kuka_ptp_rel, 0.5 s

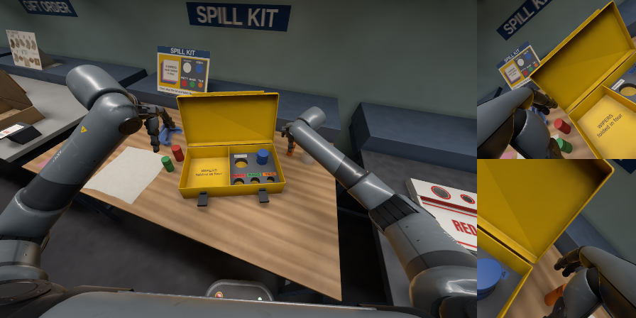R joints 42 38 -38 83 34 -66 36, 712 -203 156, 0 -1 -100, 100 6 0, 88, tips 17 -6 124, 28 99 124, 6 99 125, -13 40 67. L joints 21 57 -5 133 49 -97 43, 519 269 335, 0 0 -100, -100 0 0, 96, tips 17 13 122, 29 -106 123, 6 -107 125, -13 -40 67. Torso joints 715. Base. Head 3 48. Camera 129 4 669, 67 3 -74, 5 -100 0

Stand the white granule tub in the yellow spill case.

R: PTP_REL {A1 0.05, A2 5.13, A3 4.91, A4 -8.92, A5 7.80, A6 5.11, A7 -10.38}
L: PTP_REL {A1 0.06, A2 0.00, A3 -0.06, A4 -0.03, A5 -0.02, A6 -0.01, A7 0.02}
